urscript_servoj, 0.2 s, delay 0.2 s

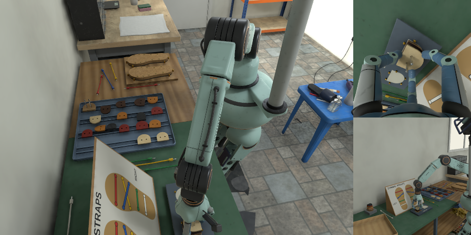R joints -55 56 77 -5 44 60, 337 502 51, -1 2 -100, 100 -5 -1, 47, tips 0 -32 146, 27 16 146, -27 16 146. Torso joints 311. Base. Camera 460 800 797, -18 -70 -69, -97 24 0
servoj([-0.9526, 0.9735, 1.3385, -0.0799, 0.7727, 1.0548])
rq_move(171)
set_thumb([0.000, -0.032, 0.146])
set_index([0.027, 0.016, 0.146])
set_middle([-0.027, 0.016, 0.146])
set_torso([0.311])
set_base([0.000, 0.000, 0.0000])

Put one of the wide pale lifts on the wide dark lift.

servoj([-0.9508, 0.9890, 1.3339, -0.0811, 0.7596, 1.0546])
rq_move(193)
set_thumb([0.000, -0.033, 0.146])
set_index([0.028, 0.016, 0.146])
set_middle([-0.028, 0.016, 0.146])
